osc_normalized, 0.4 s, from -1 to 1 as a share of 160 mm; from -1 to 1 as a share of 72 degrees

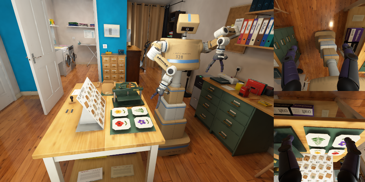R 407 -392 912, -1 -38 -93, 100 -2 -1, 126, tips 0 -81 142, 0 80 143. L 389 127 1183, 0 0 -100, 0 -100 0, 126, tips 0 75 146, 0 -74 147. Base. Camera 1345 -745 1464, -89 19 -41, 19 98 5

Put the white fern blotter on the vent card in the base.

[0.000, -0.004, -0.001, 0.000, 0.000, 0.000, -1.00, 0.000, 0.000, 0.000, 0.000, 0.000, 0.000, 0.000, -0.005, 0.001, 0.002, 0.000, 0.000, -1.00, 0.000, 0.000, 0.000, 0.000, 0.000, 0.000, -0.009, -0.580, -0.004]
